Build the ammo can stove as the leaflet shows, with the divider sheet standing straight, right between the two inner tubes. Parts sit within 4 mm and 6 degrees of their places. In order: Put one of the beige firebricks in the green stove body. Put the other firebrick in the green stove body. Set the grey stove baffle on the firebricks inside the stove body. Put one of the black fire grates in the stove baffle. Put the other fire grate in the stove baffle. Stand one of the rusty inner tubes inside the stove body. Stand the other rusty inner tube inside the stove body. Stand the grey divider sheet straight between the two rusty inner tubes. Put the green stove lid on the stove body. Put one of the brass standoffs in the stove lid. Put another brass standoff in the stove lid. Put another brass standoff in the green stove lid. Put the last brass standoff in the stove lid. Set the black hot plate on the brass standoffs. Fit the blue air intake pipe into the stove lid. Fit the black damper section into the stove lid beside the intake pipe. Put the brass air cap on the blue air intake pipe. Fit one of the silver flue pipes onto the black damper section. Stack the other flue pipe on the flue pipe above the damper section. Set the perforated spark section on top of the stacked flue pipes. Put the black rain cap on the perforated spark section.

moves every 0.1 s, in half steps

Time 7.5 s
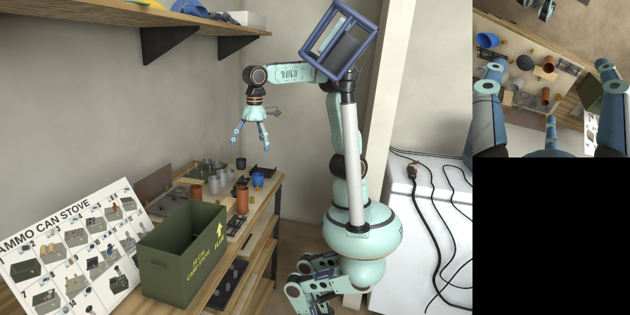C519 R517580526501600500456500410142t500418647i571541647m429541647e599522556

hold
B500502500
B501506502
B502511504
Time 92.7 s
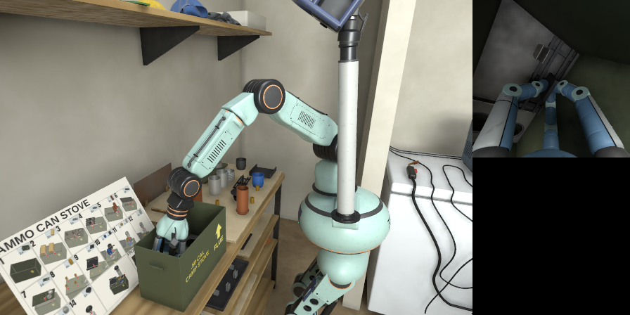C519 R449643431473596488408478531000t500486645i504502645m494502645e522528477

hold
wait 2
Rt500525485i470483472m530484473
R502500499t500512494i484491489m516491489
Rt500499500i500500501m500500501
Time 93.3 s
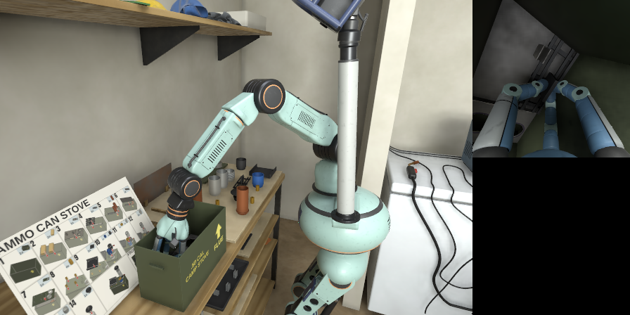C519 R449643431473596488408478531001t500486646i504503646m494502645e522528477

R500500500t500498500i502501500m498501500
Rt500496499i503502499m497502499
Rt500494499i510506499m492505499
Rt500492500i510506500m492506500
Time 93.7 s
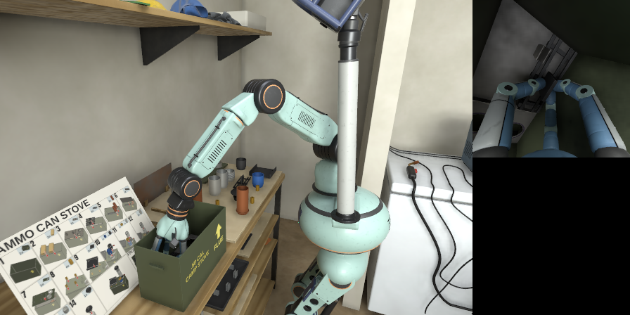C519 R449643431473596488408478531014t500479645i510506645m489505645e522528477

Rt500496501i509505501m493505501
Rt500502501
R500492500t500504501m498502501
R500480500
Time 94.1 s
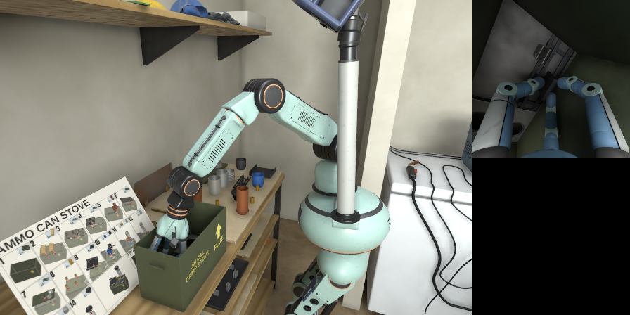C519 R449642431473596488408478531023t500479646i517510646m484509646e522527477

R500462500m498502501
R500444500
R500428500
R500414500
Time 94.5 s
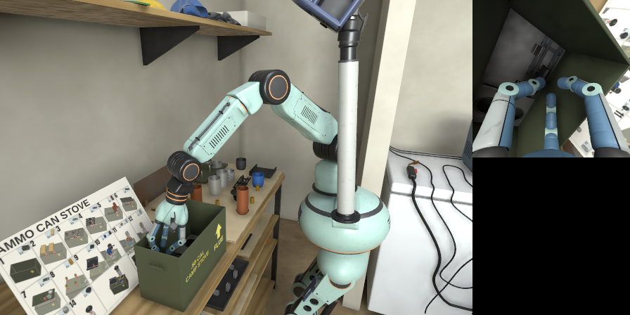C519 R449629431473596488408478531024t500480647i517510646m482510647e525521479

R500412500
R501418502
R501434502m501500500
R500452500
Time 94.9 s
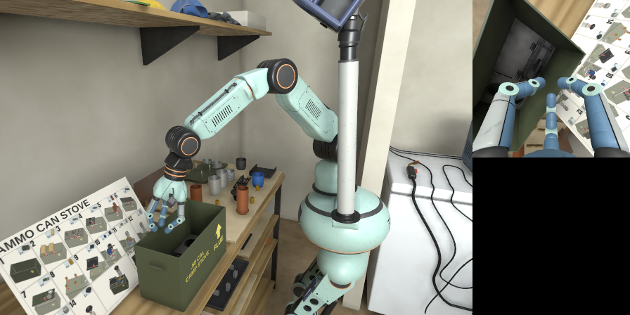C519 R449612431473596488408478531024t500480647i517510646m482511647e531514482

R499472498
hold
hold
hold
hold
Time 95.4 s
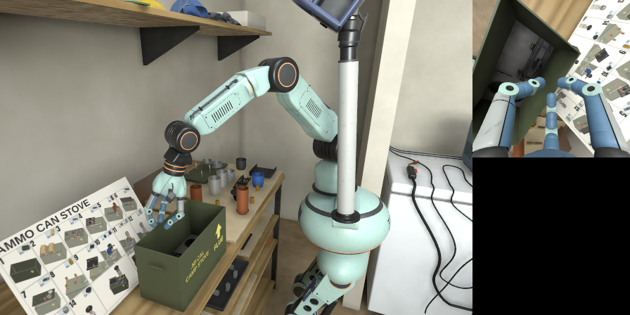C519 R449610431473596488408478531024t500480647i517510646m483510647e532513483

R508488514499506498500t500494500i505503500m495502500
R518480532496514495500
R529482560493528492500
R536492583491540490500i502501500m498501500
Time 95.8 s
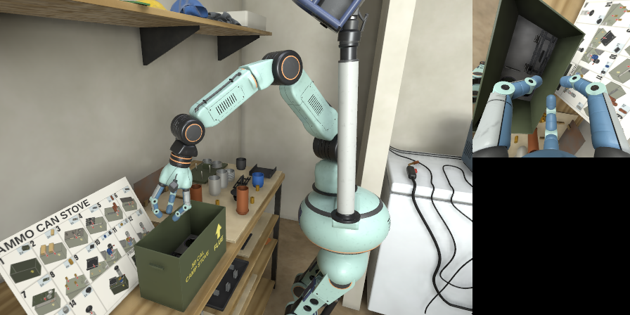C519 R454607441475596489413483546034t500474647i521513646m478512647e535508487

R537500595490548488500
R538506599490552486500
R537512604489554484500
R537514604491554484500
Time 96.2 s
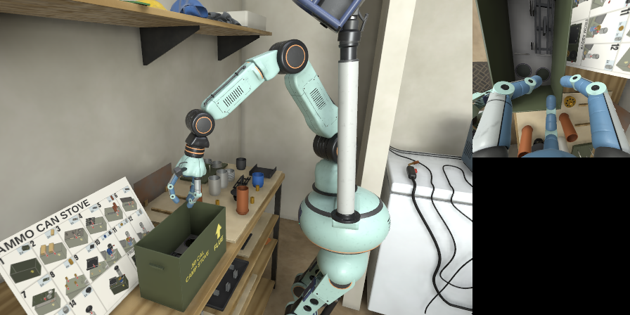C519 R463608463481598489437496577035t500474647i522513646m478513647e541501498

R537514604492554486500
R534514600493552485500
R535516602493554485500
R537516602496554487500
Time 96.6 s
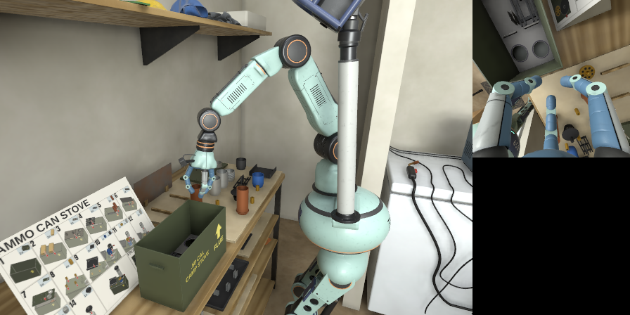C519 R471612485487599490473506596035t500474647i522513646m478513647e545497508

R537516604496554487500
R537516602496554487500
R536516604498554486500
R535516602498554486500
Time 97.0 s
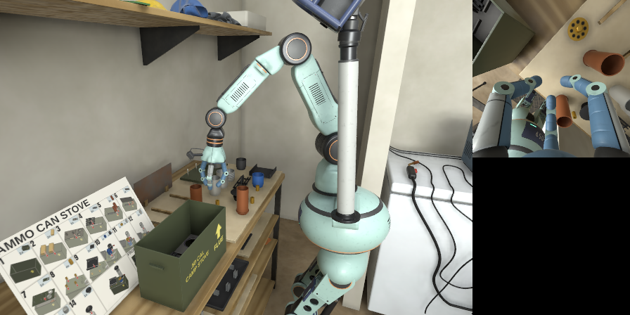C519 R479615508493599491515510598035t500474647i522513646m478513647e549495516

R537516604500554487500
R536514604500554487500
R535516602500556487500
R536516604502556487500
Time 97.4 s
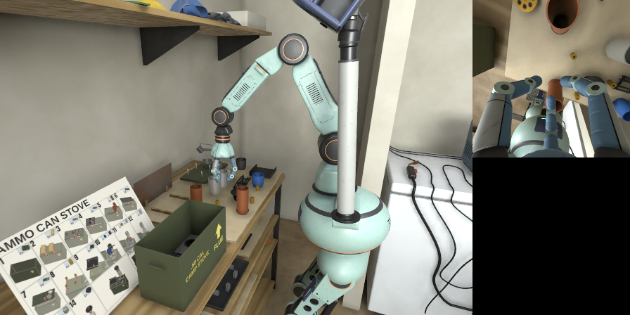C519 R487618531499600492556508583035t500474647i522513646m478513647e550495523

R537516604502554487500
R535516602505554488500
R535516602505554488500
R535516602505554488500
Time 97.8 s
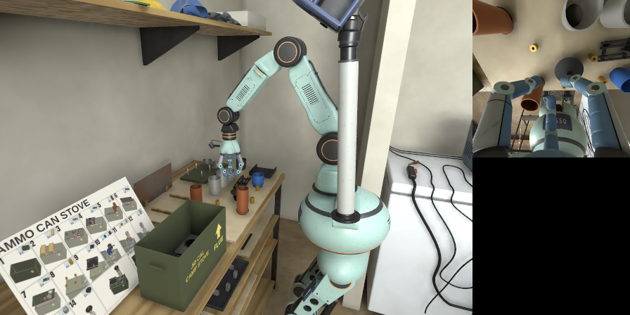C519 R496622553505600492585500553035t500474647i522513646m478513647e549497531

R536516606507556488500
R536516604507554488500
R535518602509552489500
R532524601509552489500
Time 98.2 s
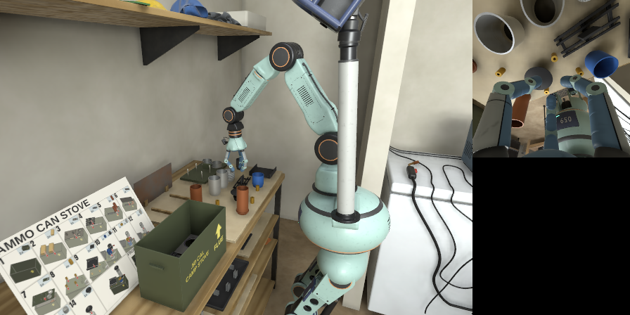C519 R504626576511599494598490514035t500474647i522513646m478513647e547501542

R529530604509552489500
R524536601509548489500
R518544588510540491500
R510552576508534493500
